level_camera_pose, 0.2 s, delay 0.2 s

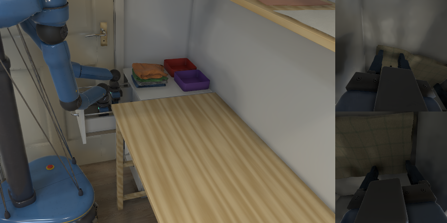R -298 1088 1593, 0 100 0, 35 0 -94, 78. L -257 1088 1783, 0 100 1, 35 1 -94, 44. Base. Camera 1665, 4 52 85, 100 -7 0
R426772648500600500535500406078 L436772696500600501535501406044 B500500500

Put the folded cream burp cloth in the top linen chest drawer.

R426773648500600500535500406088 L433773695500600500535500406044
